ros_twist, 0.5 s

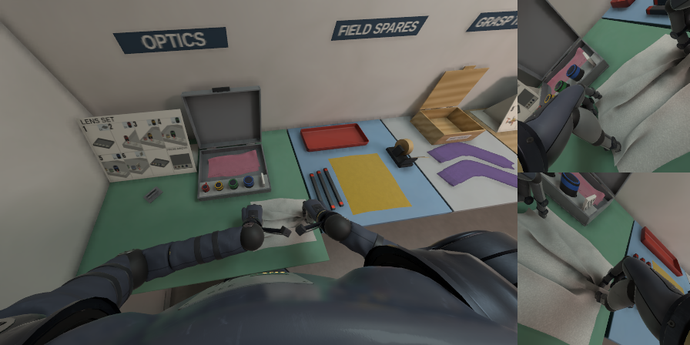R 322 -238 815, 0 0 -100, 100 2 0, 0, tips 16 33 124, 17 53 125, 6 43 73, -10 41 65, -22 39 58. L 334 -38 816, 0 0 -100, -99 15 0, 66, tips 15 9 124, 15 -102 124, 6 -44 74, -10 -40 66, -21 -39 60. Base. Head -9 57. Camera 119 -11 1508, 54 -9 -84, -16 -99 0

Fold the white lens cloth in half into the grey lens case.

right_twist: {linear: {x: 0.000, y: 0.000, z: 0.000}, angular: {x: 0.00, y: 0.00, z: 0.00}}
right_gripper: {position: 0.001}
right_thumb: {thumb_x: 0.000, thumb_y: 0.000, thumb_z: 0.000}
right_index: {index_x: 0.000, index_y: 0.000, index_z: 0.000}
right_middle: {middle_x: 0.000, middle_y: 0.000, middle_z: 0.000}
right_ring: {ring_x: 0.000, ring_y: 0.000, ring_z: 0.000}
right_little: {little_x: 0.000, little_y: 0.000, little_z: 0.000}
left_twist: {linear: {x: 0.000, y: 0.000, z: 0.044}, angular: {x: 0.00, y: 0.00, z: 0.00}}
left_gripper: {position: 0.067}
left_thumb: {thumb_x: 0.000, thumb_y: 0.000, thumb_z: 0.000}
left_index: {index_x: 0.000, index_y: 0.000, index_z: 0.000}
left_middle: {middle_x: 0.000, middle_y: 0.000, middle_z: 0.000}
left_ring: {ring_x: 0.000, ring_y: 0.000, ring_z: 0.000}
left_little: {little_x: 0.000, little_y: 0.000, little_z: 0.000}
cmd_vel: {linear: {x: 0.000, y: 0.000}, angular: {z: 0.000}}
head: {pan: 0.00, tilt: 0.00}
